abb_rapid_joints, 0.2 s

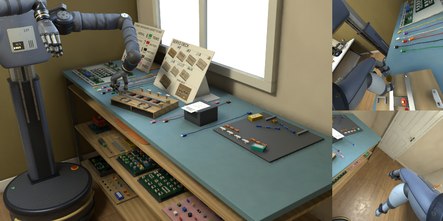R joints 113 8 -86 108 78 -96 99, 435 73 1168, 0 0 -100, 100 0 0, 96, tips 15 -12 123, 21 106 124, 4 106 125, -13 107 122, -28 104 102. L joints 55 83 -81 102 -69 87 51, 300 416 864, 0 0 -100, 79 61 0, 26, tips 16 -26 125, 24 -67 125, 6 -67 125, -10 -41 65, -21 -40 59. Torso joints 725. Base. Camera 2042 -324 1544, -79 46 -40, 52 85 -5
T_ROB_R: MoveAbsJ [113.2,7.8,-85.7,108.2,77.7,-96.4,99.2], vmax, fine, tool0;
T_ROB_R: g_MoveTo 96.0;
T_ROB_R: Set_thumb [14.9,-12.1,123.1];
T_ROB_R: Set_index [21.1,105.7,124.2];
T_ROB_R: Set_middle [3.9,106.3,125.3];
T_ROB_R: Set_ring [-12.6,106.7,121.6];
T_ROB_R: Set_little [-28.2,104.4,102.2];
T_ROB_L: MoveAbsJ [54.6,82.5,-81.2,101.7,-69.5,87.1,51.3], vmax, fine, tool0;
T_ROB_L: g_MoveTo 26.2;
T_ROB_L: Set_thumb [15.5,-26.0,124.9];
T_ROB_L: Set_index [24.0,-67.0,125.4];
T_ROB_L: Set_middle [6.4,-67.4,125.5];
T_ROB_L: Set_ring [-10.2,-40.7,65.0];
T_ROB_L: Set_little [-21.4,-39.8,58.9];
Set_torso [725.4];
Set_base [0.0,0.0,0.0];

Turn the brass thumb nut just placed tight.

T_ROB_R: Set_thumb [14.9,-12.0,123.1];
T_ROB_L: MoveAbsJ [51.3,89.0,-81.0,102.5,-60.1,73.3,63.6], vmax, fine, tool0;
T_ROB_L: g_MoveTo 26.5;
T_ROB_L: Set_thumb [15.5,-26.2,124.9];
T_ROB_L: Set_index [24.0,-66.9,125.4];
T_ROB_L: Set_middle [6.4,-66.7,125.5];
T_ROB_L: Set_ring [-10.2,-40.7,66.5];
T_ROB_L: Set_little [-21.5,-38.9,59.7];
Set_base [-0.2,0.0,0.0];
